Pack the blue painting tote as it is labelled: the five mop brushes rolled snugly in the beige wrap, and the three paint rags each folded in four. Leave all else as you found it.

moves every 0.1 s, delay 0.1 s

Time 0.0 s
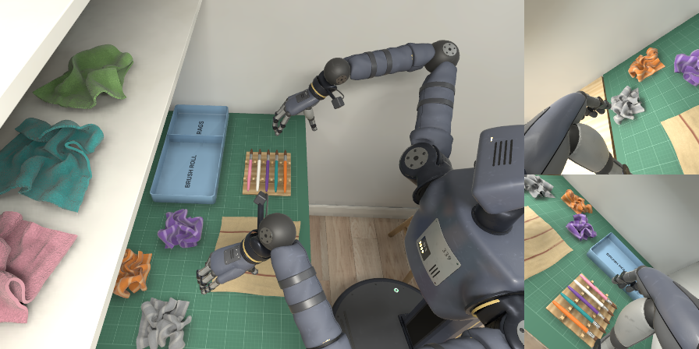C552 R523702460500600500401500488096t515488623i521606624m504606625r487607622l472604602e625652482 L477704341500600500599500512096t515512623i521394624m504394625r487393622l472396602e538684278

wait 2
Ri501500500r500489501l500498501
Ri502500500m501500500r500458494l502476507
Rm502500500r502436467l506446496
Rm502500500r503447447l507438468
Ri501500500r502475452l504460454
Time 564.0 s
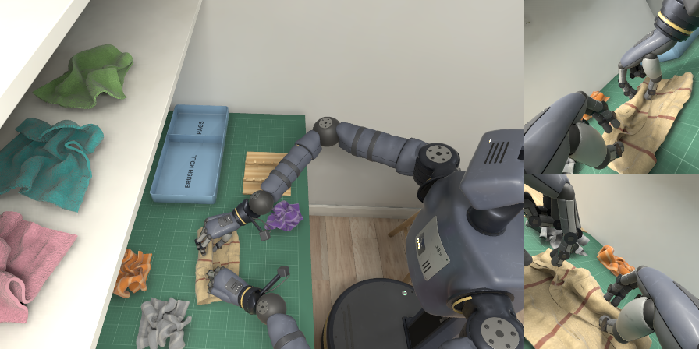C552 R456757385461590480415456469020t515530624i524566625m506566625r490541565l478540559e548705460 L468751356467590528575544450020t515471624i524436625m506435625r490460566l478461560e539707259

L503493498498503499500
L502494498498503499500t500501500
L501496499
hold
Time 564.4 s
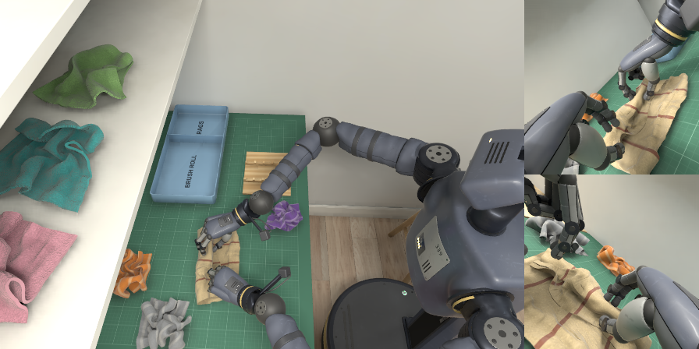C552 R456757385461590480415456469020t515530624i524566625m506566625r490541565l478540559e548705460 L469749355469591527573541446023t515472624i524434625m506434625r490460566l478461560e539702258

L500500500
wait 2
R501501500
R503501500500501500500
R503501500
R503500500t500495500i500502500m500502500r500500501l501500501
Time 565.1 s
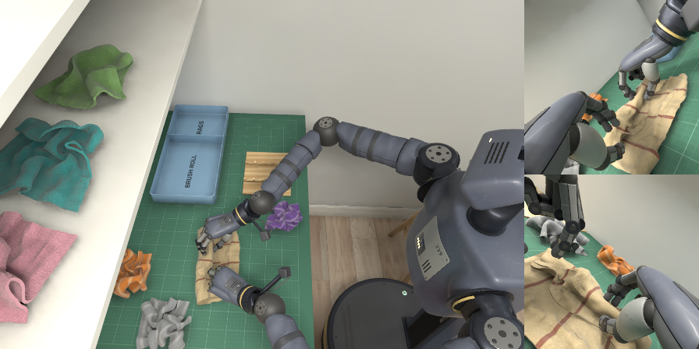C552 R457757385461590481415456470021t515530624i524566625m507566625r490541565l478540559e548705460 L469749355469591527573541446023t515472624i524434625m506434625r490460566l478461560e538701258

R503500500500501500500
R503500500
R502500500500501500500
R502500500500501500500
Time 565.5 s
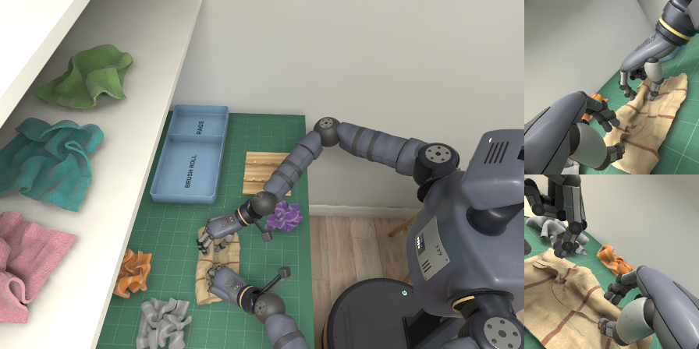C552 R458757385460590481415456471028t515526624i524569625m507569626r490541566l479540559e549706461 L469749355469591527573541446023t515472624i524434625m506434625r490460566l478461560e538701258

R503500500
R503500501i500500501m499499499
R503500501
R503500500i500499500
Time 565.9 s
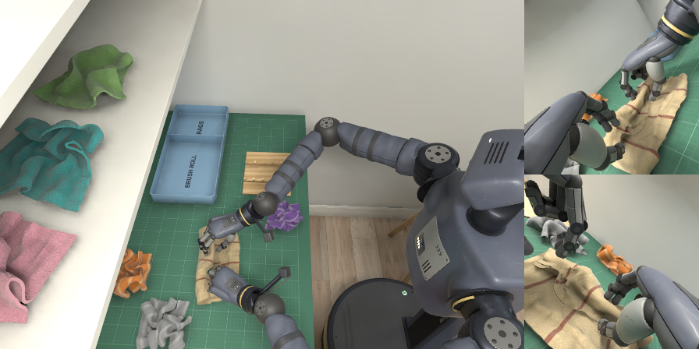C552 R459757385460590481415456472029t515525624i524570625m506569625r490541566l479540560e550706462 L469749355469591527573541446023t515472624i524434625m506434625r490460566l478461560e538701258

R503501500i500498500
R503501500i500497499
R503500500m501499500
R503500500
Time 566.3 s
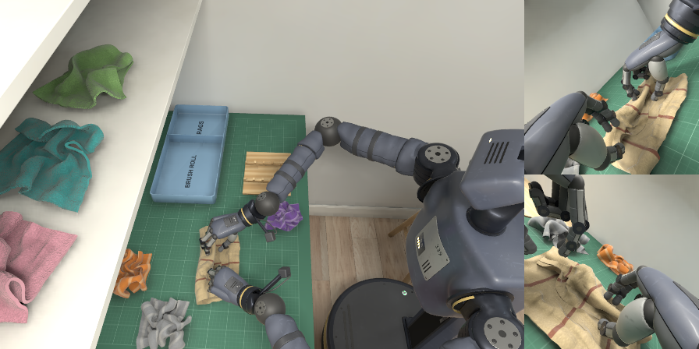C552 R460757385460590481415456472028t515525624i524569626m506569625r490541566l479540560e550707462 L469749355469591527573541446023t515472624i524434625m506434625r490460566l478461560e538701258

hold
R502500501
Rm500500501
Ri499499500
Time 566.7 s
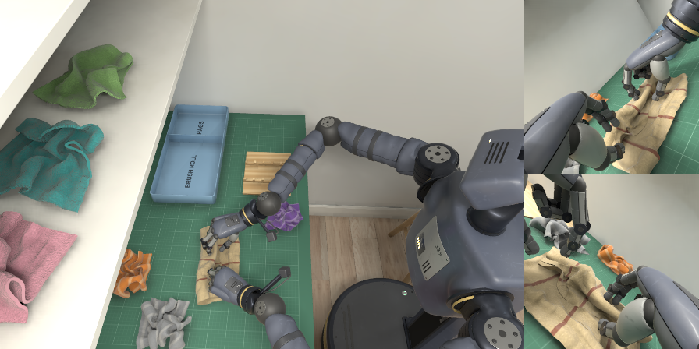C552 R461757385460590481415456472028t515525624i524568625m507568625r490541566l479540560e551707463 L469749355469591527573541446023t515472624i524434625m506434625r490460566l478461560e538701258

R500501500
hold
Ri500501500
Rm500498499
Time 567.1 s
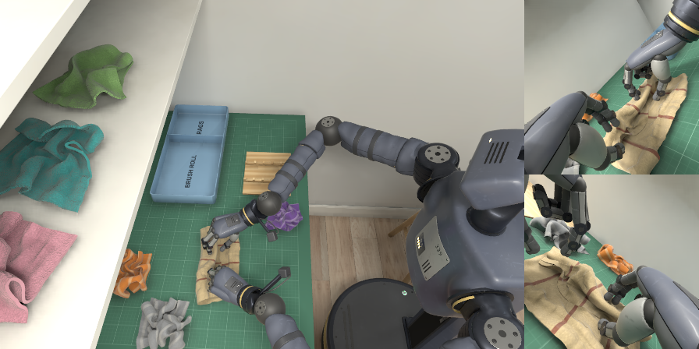C552 R461757385460590481415456472028t515525624i523568625m507569626r490541566l479540560e551707463 L469749355469591527573541446023t515472624i524434625m506434625r490460566l478461560e538701258

R500500500500500499500t500499500i501502500m499499499 L498500501500499499500t500502500i500498500m500498500
R500498501499499497500 L494500503500498496500
R499496502498499496500t500498500i500502500m500501499 L491499504501497494500t500504500i500496500m500496500e493489510
R498495503498499496500i500501500m500501500 L490499505501496494500e493490511
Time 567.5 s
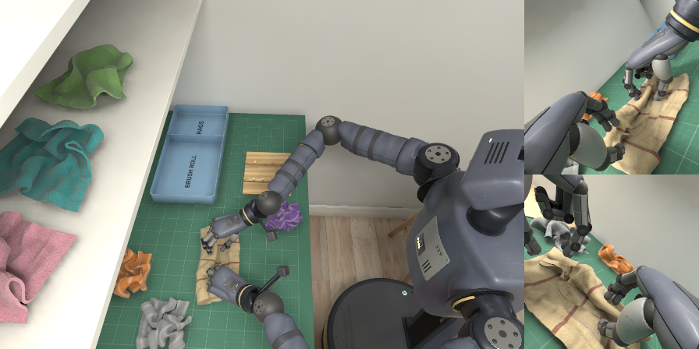C552 R461756385462590481414457471029t515525624i524569625m506569625r490541566l479540560e551706463 L468749355471592527575539447026t515474624i524433625m506432625r490460566l478461560e538700259

R499494502499498496500t500498500i500502500m500502500 L490499504501496494500t500504500i500496500m500496500e493493512
R499494501499498496500i500501500 L490499504501496494500e494493511
R499494501499498496500t500498500i500502500m500502500 L489499504501495494500t500504500i500496500m500496500e493493513
R499495502499498496500e497483499 L489499504501495494500e494493513
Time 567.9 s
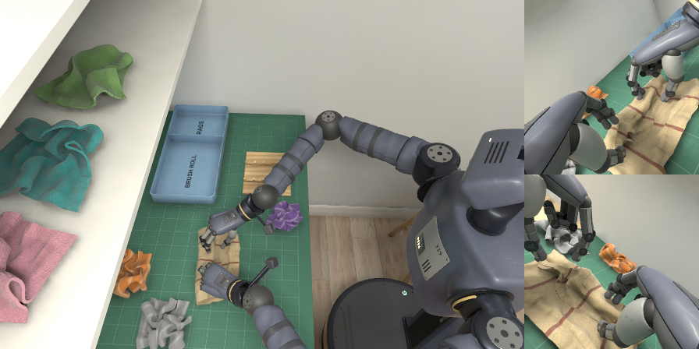C552 R461754386468592478412462470033t515523624i524571625m506571625r490541566l479540560e550701463 L464748357478594527581533452034t515478624i524428625m506428625r490460566l478461560e535696264

R498496503499498496500t500498500m500502500 L490499504501496494500
R496497502499499495500 L492501503501496496500
R494499502500500495500i500501500 L493505503500496497500
R492499502500500495500 L492505503500495497500
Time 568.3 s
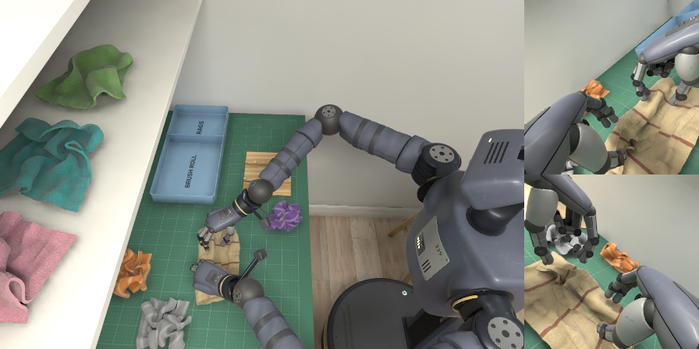C552 R460753387474594476411467469036t515521624i524572625m506573625r490541566l479540560e548694462 L460748359484595527587526458039t515480624i524426625m506426625r490460566l478461560e532694270

R492500503500499495500t500499500m500501500 L493505503500495497500
R493499503501499495500 L493505503500496498500
R493499503501500495500 L493504503500496498500
R492499503500500495500e494489489 L493504503500495497500
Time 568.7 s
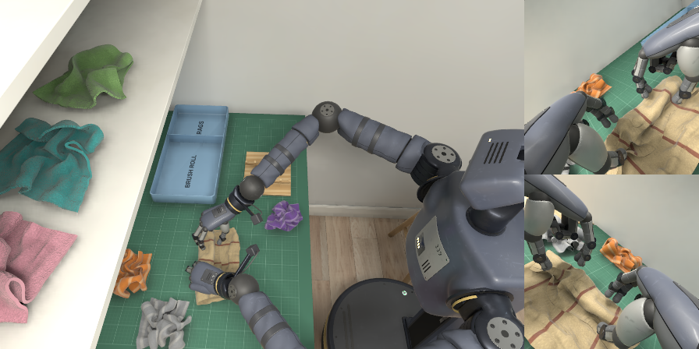C552 R457753388482595476409474468038t515520624i524573625m506573625r490541566l479540560e545687458 L456751360487596526591523464039t515480624i524426625m506426625r490460566l478461560e531695274

R492500504500500496500t500499500i500501500m500501500e495491490 L492504503499495497500
R492499503500500496500 L492504503499496497500
R494500503500500496500 L494504502500497498500
R497502501 L497504501500498499500
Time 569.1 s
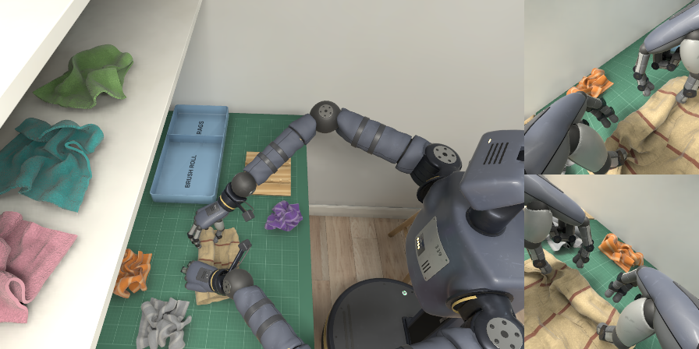C552 R454753390488596476407481468039t515520624i524574625m506574625r490541566l479540560e543684454 L453753362489596525594518470039t515480624i524426625m506426625r490460566l478461560e529696279

R500505500 L499505500
R500505500 L500505500
R500505500 L500505500
R500506500 L500505500
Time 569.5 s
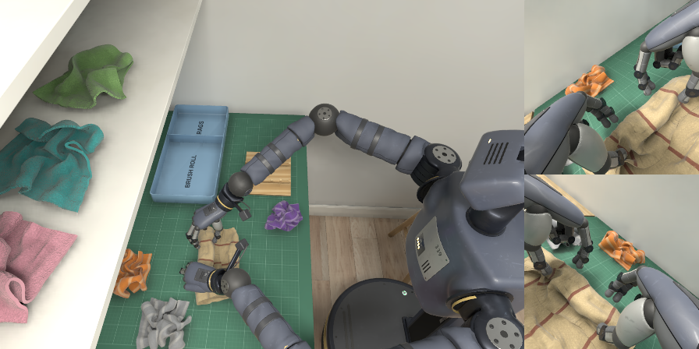C552 R453754390490597476407482468040t515520624i524574625m506575625r490541566l479540560e543686453 L452755362490596525594517472039t515480624i524426625m506426625r490460566l478461560e529697280

R500506500 L500505500
R501506500e499499498 L500505500
R501505500 L501504500
R502502500 L503502500
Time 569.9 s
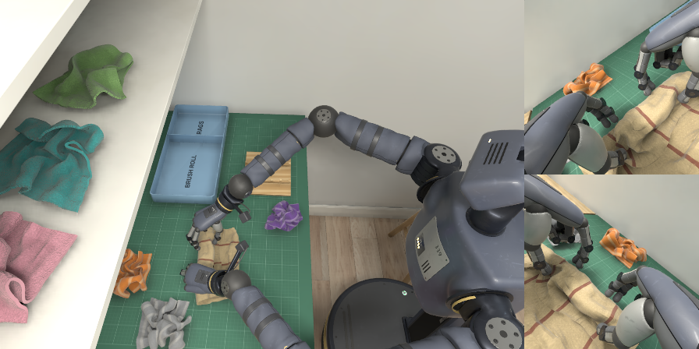C552 R453757390490597476407482468040t515519624i524574625m506575625r490541566l479540560e542687453 L452757362490596525594517472039t515480624i524426625m506426625r490460566l478461560e529699281

R503501500 L504501500
R504500501 L503500500
R504500501 L503500500
R503499500 L504500501
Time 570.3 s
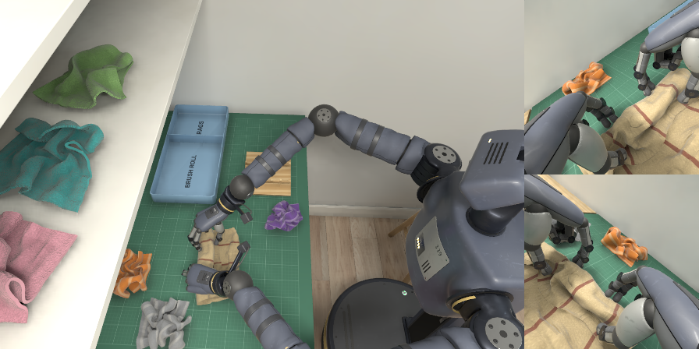C552 R454758390490597476407482468040t515519624i524574625m506575625r490541566l479540560e542686453 L453758362490596525594517472039t515480624i524426625m506426625r490460566l478461560e529699280

R503499500 L504500501
R504500500 L503500500
R504500500 L503500500e500497499
R503499500 L504499500e501496497
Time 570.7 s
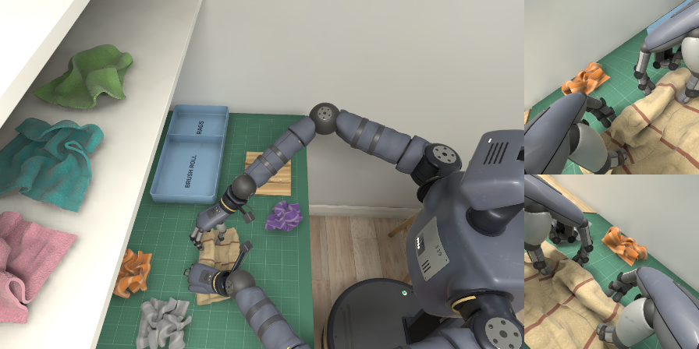C552 R456757391490597476407482468040t515519624i524575625m506575625r490541566l479540560e543685454 L455758362490596525594517472040t515480624i524426625m506426625r490460566l478461560e529699279

R503499501 L504499500
R504499501 L503499500
R504499500 L503499501
R503499500 L503499501
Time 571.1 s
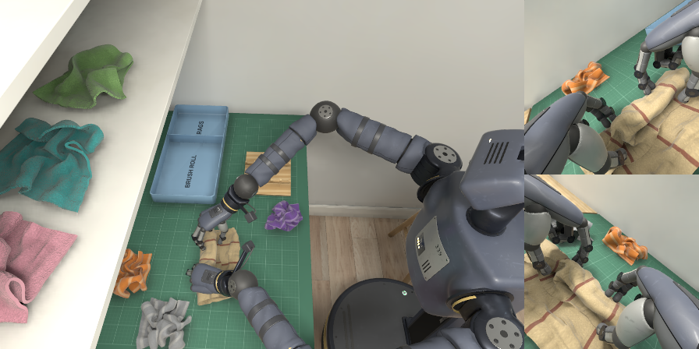C552 R457757391490597476407482468040t515519624i524575625m506575625r490541566l479540560e544684455 L456758362490596524594517472040t515480624i524426625m506426625r490460566l478461560e530698278

R503499500 L503499500
R503499501 L503499500
R503499501 L503498500
R504499501 L504498501
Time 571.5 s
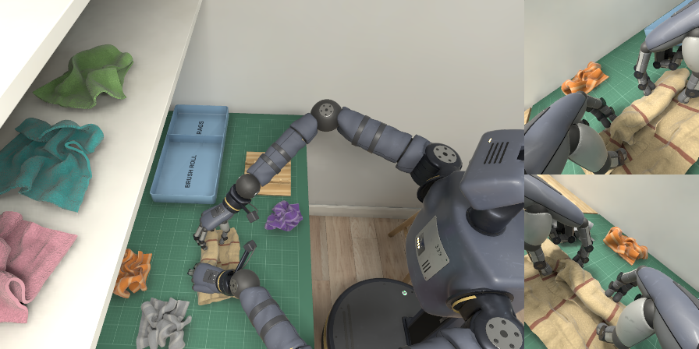C552 R459757391490597476407482468040t515519624i524575625m506575625r490541566l479540560e544684456 L458757362490596525594517472040t515480624i524425625m506426625r490460566l478461560e530698278

R504498500 L504499501
R504498500 L504499501
R503499500 L504499500
R504499500 L504499500
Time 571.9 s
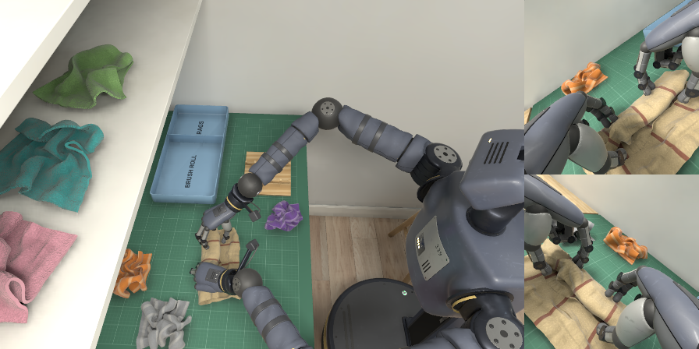C552 R460756391490597476407482468040t515519624i524575625m506575625r490541566l479540560e545683457 L459757363490596525594517472040t515480624i524426625m506426625r490460566l478461560e530698277

R504499500 L503499500
R504498501 L504499500
R504499501 L504499500
L504500501
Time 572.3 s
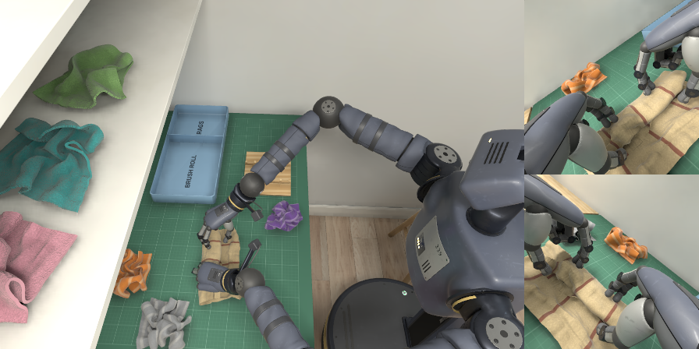C552 R462756391490597476407482468040t515519624i524575625m506575625r490541566l479540560e546683458 L461756363490596525594517472040t515480624i524425625m506426625r490460566l478461560e530698276

R503500500 L504500501
R503500500 L504500501
R503500500 L503500500
R502500500 L503500500
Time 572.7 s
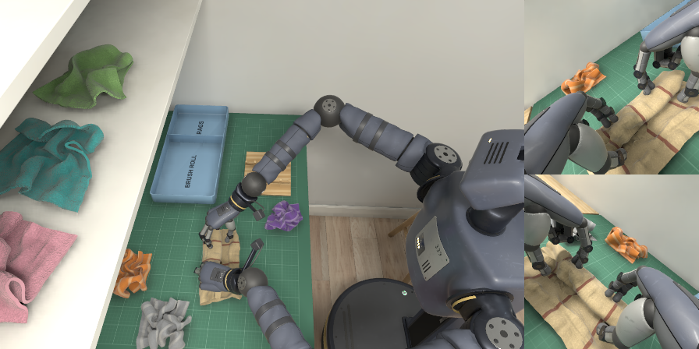C552 R463756391490597476407482468040t515519624i524574625m506575625r490541566l479540560e547683459 L462756363490596525594517472040t515480624i524425625m506426625r490460566l478461560e530698275

R502500500 L504500501
R503500501 L504500501i500501500
R503500501 L504500501
R503500500 L504500500
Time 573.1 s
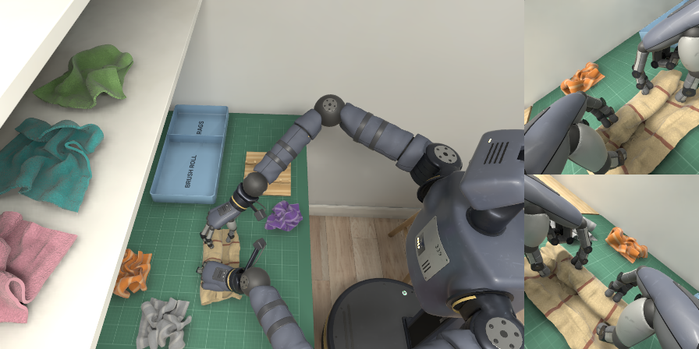C552 R464756391490597476407482468040t515519624i524574625m506575625r490541566l479540560e547683460 L464756363490596525594517472040t515480624i524425625m506426625r490460566l478461560e531698275

R502500500 L504500500
R502500500 L503500500
R503500500 L503500500
R503500500 L504500500
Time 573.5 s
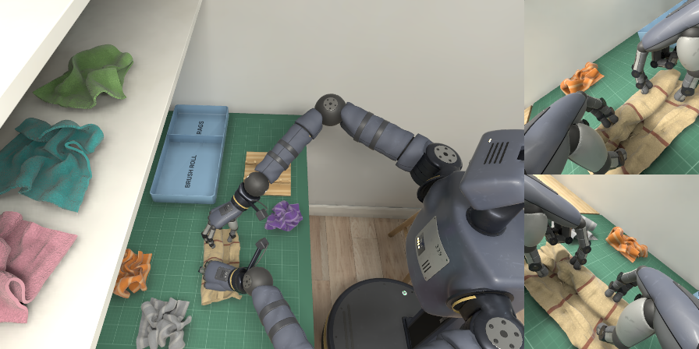C552 R465756392490597476407482468040t515519624i524574625m506575625r490541566l479540560e548683460 L465756363490596525594517472040t515481624i524426625m506426625r490460566l478461560e531698274

R503500500 L504500501
R502499500 L504500501
R502499500e500495499
Re500495499 L502500500
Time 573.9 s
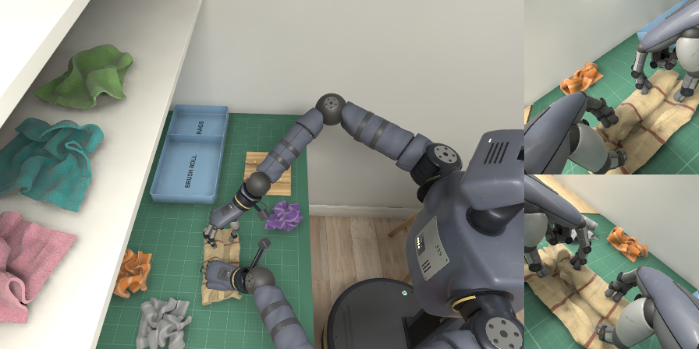C552 R466756392490597476407482468040t515519624i524574625m506575625r490541566l479540560e548683461 L467756364490596525594517472040t515481624i524426625m506425625r490460566l478461560e531699274

hold
R500500500
hold
hold
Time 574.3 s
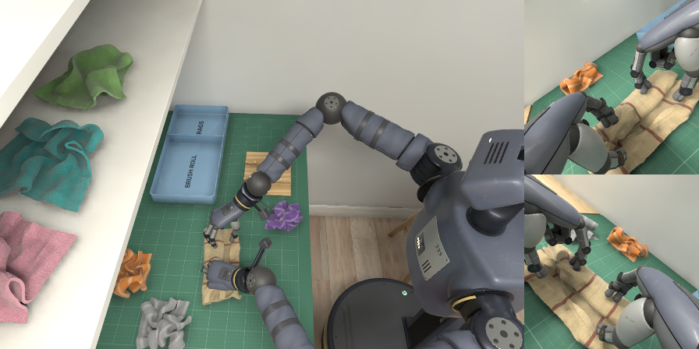C552 R466755392490597476407482468040t515519624i524574625m506575625r490541566l479540560e548682461 L467756364490596525594517472040t515481624i524426625m506425625r490460566l478461560e531699273

R499497500501500499500 L499498500500500499500
R499495499501500498500 L498496501500500498500
R499495499501500497500 L498494501499500498500e498491504
R499496499 L499494501499500498500e498492504
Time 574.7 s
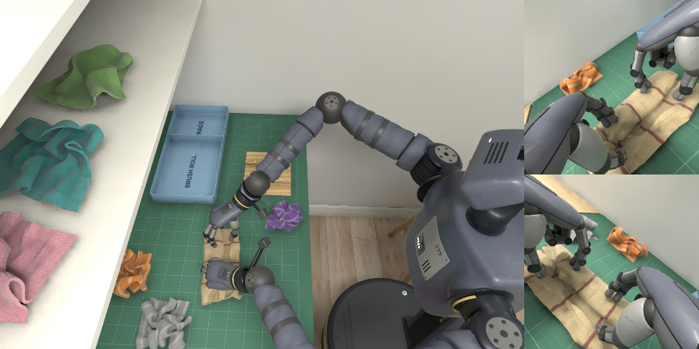C552 R466754392491597477407484468040t515519624i524574625m506575625r490541566l479540560e548680460 L467755364491597525595516472040t515481624i524426625m506425625r490460566l478461560e531698274

R498495499501500498500 L498494502499500498500e499493503
R499495499501500498500 L498494502500500498500e499494503
R499494499501500498500 L498494501500500498500
R498495499501500498500 L498495501499500498500
